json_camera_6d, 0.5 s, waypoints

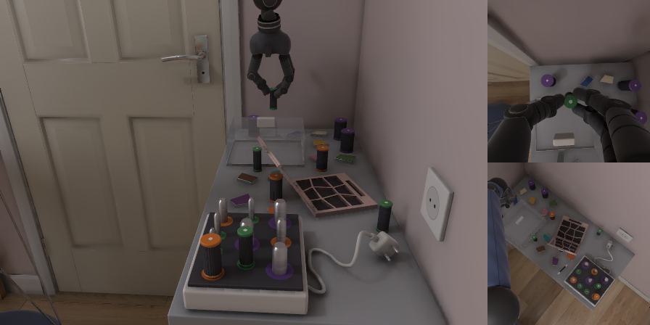R 83 -215 1137, 9 76 65, 98 5 -19, 12, tips 0 -18 176, 15 16 177, -15 17 177. Base. Camera 441, -3 -91 -41
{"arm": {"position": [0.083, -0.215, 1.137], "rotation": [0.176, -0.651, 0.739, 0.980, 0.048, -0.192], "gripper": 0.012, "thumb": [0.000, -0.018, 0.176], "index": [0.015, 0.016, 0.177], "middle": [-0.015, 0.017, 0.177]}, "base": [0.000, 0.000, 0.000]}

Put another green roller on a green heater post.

{"arm": {"position": [0.050, -0.185, 0.994], "rotation": [0.662, -0.556, 0.503, 0.718, 0.275, -0.640], "gripper": 0.000, "thumb": [0.000, -0.010, 0.173], "index": [0.015, 0.011, 0.176], "middle": [-0.015, 0.010, 0.175]}, "base": [0.000, 0.000, 0.000]}
